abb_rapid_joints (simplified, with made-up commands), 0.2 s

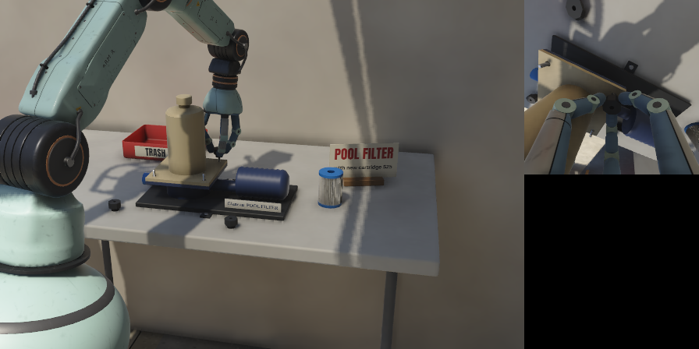R joints 2 34 80 4 63 78, 526 -3 863, -13 6 -99, 14 -99 -8, 22, tips 0 -18 146, 18 10 146, -17 10 146. Torso joints 192. Base. Camera -736 -735 1389, 83 41 -38, 44 -90 -1
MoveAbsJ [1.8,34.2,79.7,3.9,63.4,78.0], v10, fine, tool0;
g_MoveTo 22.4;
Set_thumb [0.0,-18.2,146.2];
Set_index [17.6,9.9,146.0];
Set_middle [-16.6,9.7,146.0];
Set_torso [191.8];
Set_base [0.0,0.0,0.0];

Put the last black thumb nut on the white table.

MoveAbsJ [1.7,33.6,78.5,3.5,64.9,77.2], v80, fine, tool0;
g_MoveTo 7.9;
Set_thumb [0.0,-7.3,141.2];
Set_index [3.7,2.9,139.0];
Set_middle [-3.6,2.5,139.0];
